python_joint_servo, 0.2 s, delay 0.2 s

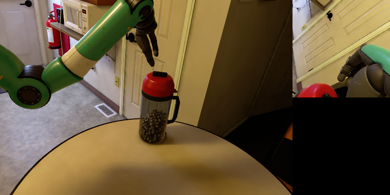R joints 31 38 98 39 -97 -59, 733 -220 1151, 36 -13 -92, 72 66 19, 44, tips 21 26 153, 30 91 155, 6 90 154. Camera 147 -730 1423, 65 57 -50, 70 -71 9
arm.servo_j([0.541, 0.667, 1.703, 0.685, -1.693, -1.035])
arm.gripper.move(0.044)
arm.move_thumb(0.021, 0.026, 0.153)
arm.move_index(0.030, 0.091, 0.155)
arm.move_middle(0.006, 0.090, 0.154)

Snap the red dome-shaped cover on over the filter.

arm.servo_j([0.567, 0.578, 1.889, 0.725, -1.712, -1.022])
arm.gripper.move(0.045)
arm.move_thumb(0.021, 0.025, 0.153)
